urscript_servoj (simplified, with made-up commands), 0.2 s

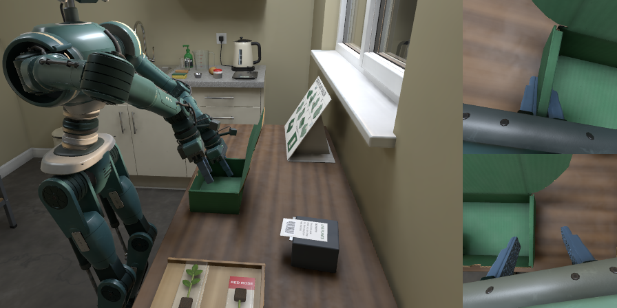R joints 97 36 -123 120 55 -61 82, 437 -137 148, 39 1 -92, 22 -97 8, 64. L joints 39 33 -73 100 22 -72 67, 466 123 23, 46 -1 -89, -1 -100 0, 9. Torso joints 485. Base. Camera 619 -1022 618, -12 90 -41, 99 12 -2
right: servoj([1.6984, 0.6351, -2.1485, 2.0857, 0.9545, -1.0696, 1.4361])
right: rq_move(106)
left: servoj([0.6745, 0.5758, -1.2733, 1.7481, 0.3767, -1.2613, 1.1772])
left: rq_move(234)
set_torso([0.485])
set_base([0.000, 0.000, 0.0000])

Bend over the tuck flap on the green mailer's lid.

right: servoj([1.7957, 0.6721, -2.1651, 2.0957, 1.0702, -1.0481, 1.1945])
left: servoj([0.6675, 0.5797, -1.2767, 1.7480, 0.3552, -1.2467, 1.1853])
left: rq_move(243)
set_base([0.000, 0.000, -0.0002])
